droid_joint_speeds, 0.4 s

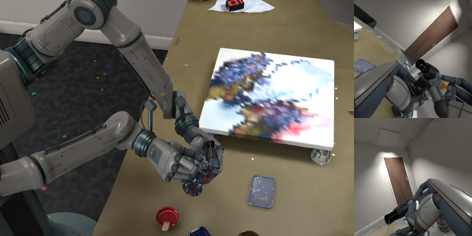R joints 94 -10 77 75 -17 90 -50, 625 255 1008, 70 59 -40, 71 -58 39, 0, tips 19 36 104, 19 62 106, 7 33 70, -8 28 65, -17 31 57. L joints 140 14 -20 112 -73 68 99, 616 267 947, 52 -84 -18, -81 -55 22, 28, tips 16 -16 122, 20 -61 122, 3 -57 124, -13 -53 120, -28 -54 107. Torso joints 728. Camera 1021 -245 1831, -48 50 -72, 75 66 -4

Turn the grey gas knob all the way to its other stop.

[-0.03, 0.00, 0.06, 0.00, 0.01, 0.03, -0.02, 1.00, -0.004, 0.001, 0.015, 0.004, -0.012, -0.010, 0.000, 0.000, 0.000, 0.000, 0.000, 0.000, 0.000, 0.000, 0.000, 0.00, 0.00, 0.00, 0.00, 0.00, 0.00, 0.00, 0.86, 0.000, 0.000, 0.000, 0.000, 0.000, 0.000, 0.000, 0.000, 0.000, 0.000, 0.004, -0.001, 0.000, 0.000, 0.000, -0.001]
